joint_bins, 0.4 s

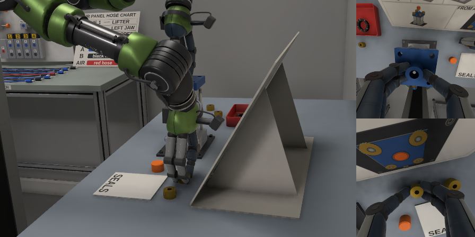R joints 4 25 44 39 -69 82, 589 -198 18, -2 -7 -100, -17 -98 7, 18, tips 0 -18 146, 12 17 147, -12 18 147. L joints -21 17 86 33 -90 111, 537 -4 189, 1 9 -100, -6 -99 -9, 21, tips 0 19 144, 12 -19 146, -12 -18 146. Torso joints 839. Base. Camera 836 -1016 387, -29 92 -28, 96 28 -5

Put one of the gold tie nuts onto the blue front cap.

128 128 128 128 128 128 0 128 149 116 128 111 120 128 111 120 128 128 121 128 134 125 12 128 129 129 128 129 127 128 128 128 128 128 128 128
